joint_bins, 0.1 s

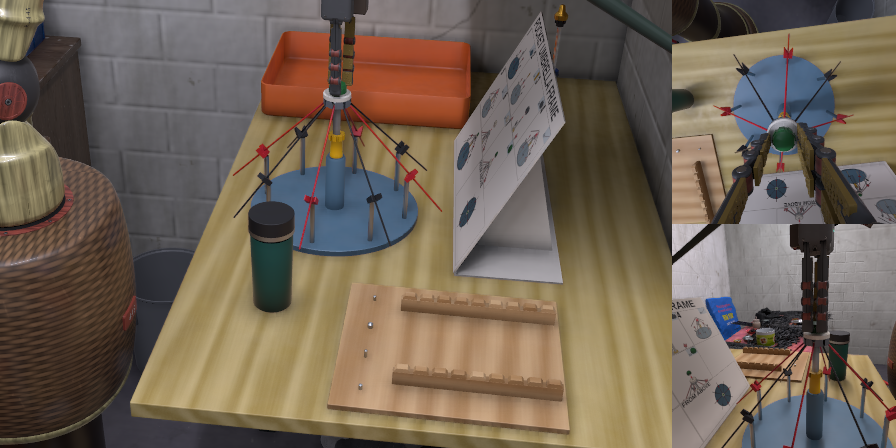R joints -43 17 24 83 0 55 47, 479 421 1128, 0 0 -100, 7 100 0, 36. Torso joints 328. Camera 651 -1213 1831, -9 85 -52, 99 12 2

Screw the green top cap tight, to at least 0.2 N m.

128 128 128 128 128 127 83 70 128
